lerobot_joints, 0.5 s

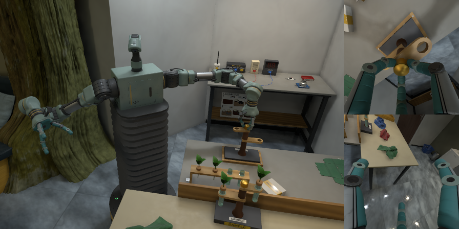R joints -38 46 82 122 -101 94 -141, 287 -505 354, 83 33 -45, 34 -94 -6, 142, tips 0 -82 147, 71 41 147, -71 41 147. L joints 93 78 -90 88 -127 113 -162, 426 549 239, 0 0 -100, -71 -70 0, 27, tips 0 21 145, 18 -11 146, -19 -12 146. Torso joints 453. Base. Camera 1378 -423 1058, -78 38 -50, 43 90 2
{"right_j1.pos": -38.3, "right_j2.pos": 46.0, "right_j3.pos": 82.4, "right_j4.pos": 122.4, "right_j5.pos": -100.7, "right_j6.pos": 94.0, "right_j7.pos": -140.9, "right_grip.pos": 100, "right_thumb_x.pos": 0.0, "right_thumb_y.pos": -81.8, "right_thumb_z.pos": 146.7, "right_index_x.pos": 70.7, "right_index_y.pos": 40.8, "right_index_z.pos": 146.7, "right_middle_x.pos": -70.7, "right_middle_y.pos": 40.8, "right_middle_z.pos": 146.7, "left_j1.pos": 92.5, "left_j2.pos": 78.0, "left_j3.pos": -89.8, "left_j4.pos": 88.1, "left_j5.pos": -127.1, "left_j6.pos": 113.5, "left_j7.pos": -162.5, "left_grip.pos": 19, "left_thumb_x.pos": 0.0, "left_thumb_y.pos": 20.8, "left_thumb_z.pos": 145.2, "left_index_x.pos": 18.4, "left_index_y.pos": -10.8, "left_index_z.pos": 146.1, "left_middle_x.pos": -19.4, "left_middle_y.pos": -11.5, "left_middle_z.pos": 145.8, "t1.pos": 453.3, "forward.pos": 0.0, "left.pos": 0.0, "turn_left.pos": 0.0}

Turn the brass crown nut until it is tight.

{"right_j1.pos": -38.3, "right_j2.pos": 46.0, "right_j3.pos": 82.4, "right_j4.pos": 122.5, "right_j5.pos": -100.7, "right_j6.pos": 94.0, "right_j7.pos": -140.8, "right_grip.pos": 100, "right_thumb_x.pos": 0.0, "right_thumb_y.pos": -81.8, "right_thumb_z.pos": 146.7, "right_index_x.pos": 70.7, "right_index_y.pos": 40.8, "right_index_z.pos": 146.8, "right_middle_x.pos": -70.7, "right_middle_y.pos": 40.8, "right_middle_z.pos": 146.8, "left_j1.pos": 93.1, "left_j2.pos": 78.1, "left_j3.pos": -90.6, "left_j4.pos": 88.1, "left_j5.pos": -126.9, "left_j6.pos": 113.1, "left_j7.pos": -173.6, "left_grip.pos": 16, "left_thumb_x.pos": 0.0, "left_thumb_y.pos": 20.9, "left_thumb_z.pos": 145.2, "left_index_x.pos": 18.4, "left_index_y.pos": -11.4, "left_index_z.pos": 146.1, "left_middle_x.pos": -19.5, "left_middle_y.pos": -12.1, "left_middle_z.pos": 145.8, "t1.pos": 453.2, "forward.pos": 0.0, "left.pos": 0.1, "turn_left.pos": 0.0}
